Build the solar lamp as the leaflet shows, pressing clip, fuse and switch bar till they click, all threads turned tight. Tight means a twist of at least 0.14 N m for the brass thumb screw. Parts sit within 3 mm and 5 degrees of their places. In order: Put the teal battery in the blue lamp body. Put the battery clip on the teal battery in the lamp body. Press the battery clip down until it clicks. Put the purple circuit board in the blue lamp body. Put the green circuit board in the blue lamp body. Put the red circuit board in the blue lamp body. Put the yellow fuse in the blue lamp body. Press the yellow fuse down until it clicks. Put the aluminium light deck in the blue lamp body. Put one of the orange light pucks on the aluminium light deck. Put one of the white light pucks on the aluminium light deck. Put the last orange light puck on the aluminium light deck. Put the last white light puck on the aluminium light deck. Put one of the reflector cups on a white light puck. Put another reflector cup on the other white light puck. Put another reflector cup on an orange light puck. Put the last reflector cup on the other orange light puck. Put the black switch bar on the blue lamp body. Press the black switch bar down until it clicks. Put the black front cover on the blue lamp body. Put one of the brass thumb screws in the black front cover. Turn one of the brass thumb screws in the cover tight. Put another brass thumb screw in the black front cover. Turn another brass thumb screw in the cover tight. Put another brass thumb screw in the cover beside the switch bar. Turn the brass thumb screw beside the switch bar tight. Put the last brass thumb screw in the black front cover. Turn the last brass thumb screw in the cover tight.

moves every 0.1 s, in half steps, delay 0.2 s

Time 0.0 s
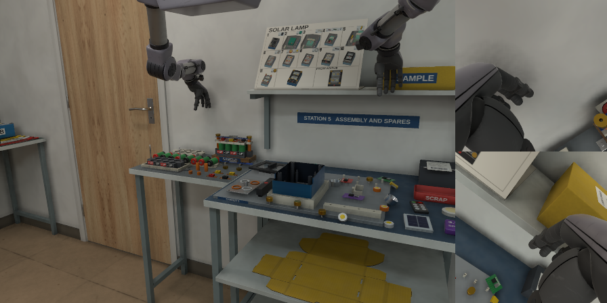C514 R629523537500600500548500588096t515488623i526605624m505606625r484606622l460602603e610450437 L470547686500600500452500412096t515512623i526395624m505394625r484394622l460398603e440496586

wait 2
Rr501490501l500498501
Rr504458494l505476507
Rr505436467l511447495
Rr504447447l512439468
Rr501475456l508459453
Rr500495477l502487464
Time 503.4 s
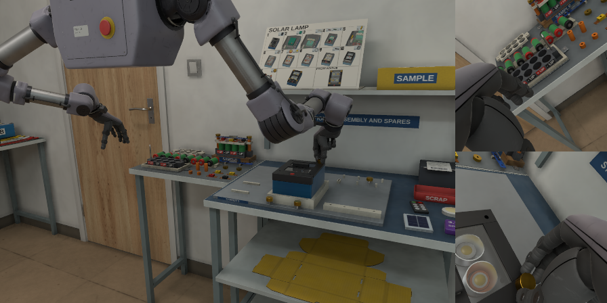C514 R583582544500600499514501599014t514533624i522563625m505561625r489540559l473538554e529536459 L388569583500600500451500413096t515512623i526395624m505394625r484394622l460398603e312500516

R499500502501614498500
R499500502500616500500t503515495r500501498l500501498
R498498504498616499500
R500500504499618497500
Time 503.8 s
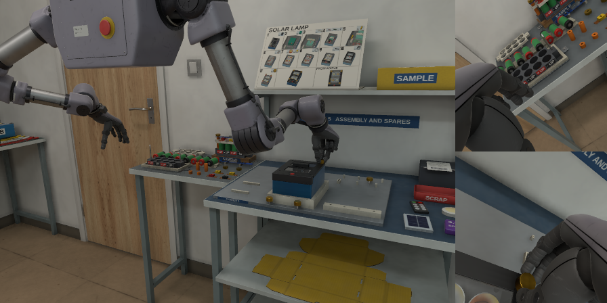C514 R583582544499600500581501559014t514533624i522563625m505561625r488541557l473539552e513543467 L388569583500600500451500413096t515512623i526395624m505394625r484394622l460398603e312500515

R500500504499616497500
R501498503498616499500
R501498503498618499500
R501498503498616499500
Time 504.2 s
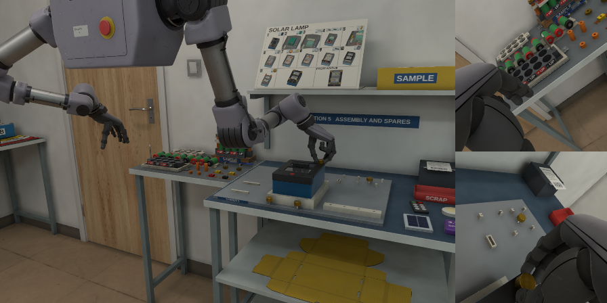C514 R582582544499600501598501482014t515532624i522562625m505560625r488542556l472539551e507541486 L388569583500600500451500413096t515512623i526395624m505394625r484394622l460398603e312500515

R503498504498616499500
R503498504498618499500t502512496i500494498m500494498r500501500l500501500
R503498504498616499500t501504499i500498499m500498499
R502498501500610500500t501500500i500501500m500501500r500499500l500499500
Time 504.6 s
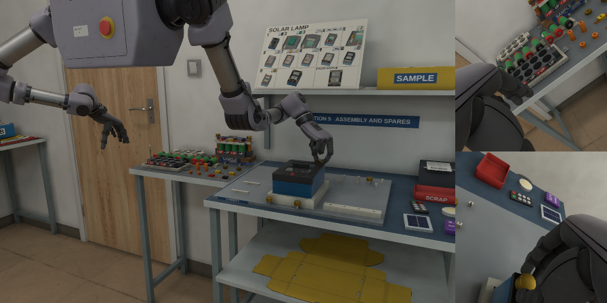C514 R583582545500600501555501416014t514532624i522562625m505560625r488542556l472539551e515530505 L388569583500600500451500413096t515512623i526395624m505394625r484394622l460398603e312500515

R502498501500572500500t500499500r500499500l500499500
R500498500499522502500i500501500
R499500502499460502500t500499500i500501500m500500499
R499502502500414500500t501497500i500503500m500502499
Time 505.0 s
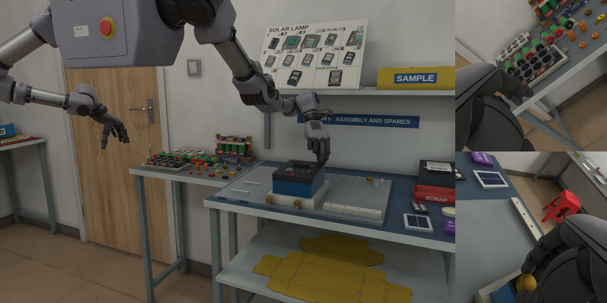C514 R583582545500600500507500400018t514531624i522564625m505563626r488542556l473539551e524517515 L388569584500600500451500413096t515512623i526395624m505394625r484394622l460398603e312500515

R498502499501390498500t501496500i500504500m500503499
R498500499501386498500t500497500m500503500
R498500499500386500500i500501500m500502500
R498500499500386500500t500499500m500502500r500499504l500499504
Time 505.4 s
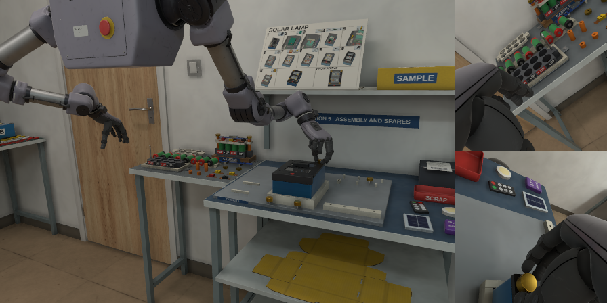C514 R583582545499600501569501427024t515527624i522568625m505566625r488542556l473539551e512533501 L388569583500600500451500413096t515512623i526395624m505394625r484394622l460398603e312500516

R499500497501384498500r500498506
R499500497501384498500r500498506l500499505
R501500498501386498500r500499506l500499505
R501498498503386499500
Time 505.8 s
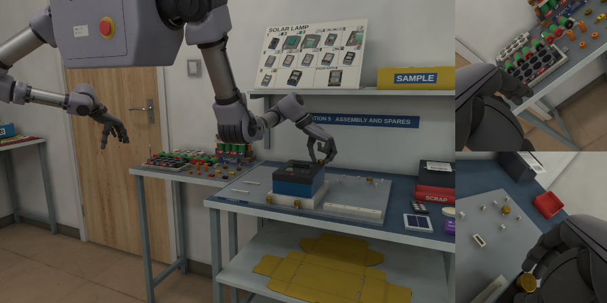C514 R582582545499600499600501500026t515527624i522567625m505568625r489540561l473538555e506542482 L388569583500600500451500413096t515512623i526395624m505394625r484394622l460398603e312499516

R501498498503386499500r500500503l500500503
R501498498502384501500
R502498501502386501500
R502498501502386501500
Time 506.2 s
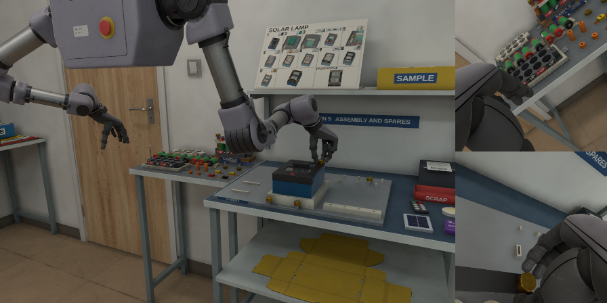C514 R582582544500600499569501573026t515527624i522567625m505568625r489540565l473538559e515542464 L388569583500600500451500413096t515512623i526395624m505394625r484394622l460398603e312499516

R503498499501384503500
R503498499501386503500
R504498502503386504500t500499500
R502498501503384504500
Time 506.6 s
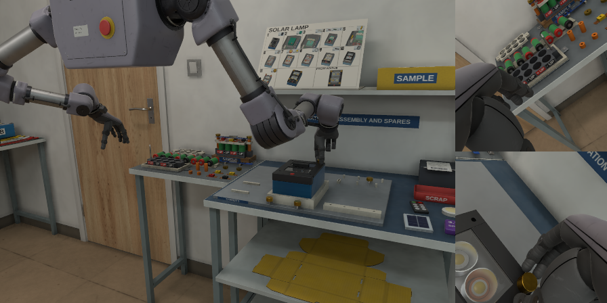C514 R583582544501600498495502600026t515527624i522568625m505568625r489540565l473538559e532534461 L388569583500600500451500413096t515512623i526395624m505394625r484394622l460398603e312500516

R503498499501386503500
R502498501499386502500t500501500
R501498503499398502500t500504500i500496500m500496500
R498498504499414502500
